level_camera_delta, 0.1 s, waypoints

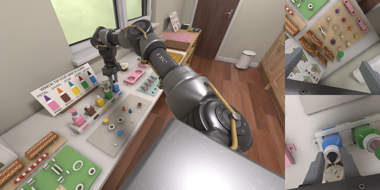R -187 450 633, 0 100 1, -52 1 -85, 31. L -490 221 -111, 0 100 -1, 15 -1 -99, 110. Base. Camera 553, 0 67 75, 100 0 0

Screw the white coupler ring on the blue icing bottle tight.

R500500500500565500495 L500501500500500500500 B500500500
